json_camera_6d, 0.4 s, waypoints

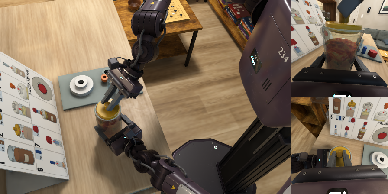R -119 22 830, -57 74 36, -62 -67 41, 20. L -129 89 929, -64 -53 55, 76 -51 40, 85. Base. Camera 884, 6 -56 -83
{"right": {"position": [-0.119, 0.022, 0.830], "rotation": [-0.540, -0.013, -0.841, -0.616, -0.675, 0.406], "gripper": 0.020}, "left": {"position": [-0.129, 0.089, 0.929], "rotation": [-0.070, -0.681, -0.729, 0.762, -0.508, 0.402], "gripper": 0.085}, "base": [0.000, 0.000, 0.000]}

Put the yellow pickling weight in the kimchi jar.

{"right": {"position": [-0.120, 0.034, 0.848], "rotation": [-0.540, -0.013, -0.841, -0.616, -0.675, 0.406], "gripper": 0.011}, "left": {"position": [-0.129, 0.088, 0.929], "rotation": [-0.073, -0.683, -0.727, 0.762, -0.508, 0.401], "gripper": 0.076}, "base": [0.000, 0.000, 0.000]}
